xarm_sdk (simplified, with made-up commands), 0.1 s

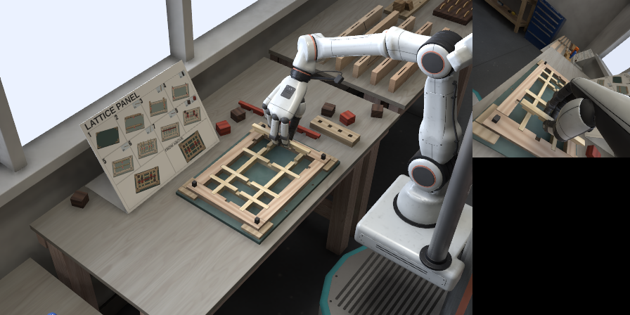R 488 125 75, 1 1 -100, 0 100 1, 9, tips 21 51 177, 34 81 178, 9 82 178, -14 60 79, -31 59 72. Base. Camera -312 1368 1318, 47 -58 -67, -78 -63 0
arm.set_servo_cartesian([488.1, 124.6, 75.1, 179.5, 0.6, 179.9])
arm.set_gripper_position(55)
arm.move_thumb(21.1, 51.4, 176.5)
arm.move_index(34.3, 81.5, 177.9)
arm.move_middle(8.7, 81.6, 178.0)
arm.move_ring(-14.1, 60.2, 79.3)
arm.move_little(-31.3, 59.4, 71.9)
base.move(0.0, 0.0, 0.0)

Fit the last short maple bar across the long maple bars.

arm.set_servo_cartesian([475.8, 139.8, 64.5, 178.7, 0.4, 180.1])
arm.set_gripper_position(0)
arm.move_thumb(22.9, 65.4, 172.4)
arm.move_index(32.7, 73.8, 175.3)
arm.move_middle(8.6, 74.1, 174.9)
arm.move_ring(-14.3, 60.5, 79.1)
arm.move_little(-30.7, 59.4, 71.8)
base.move(0.0, 0.1, 0.0)
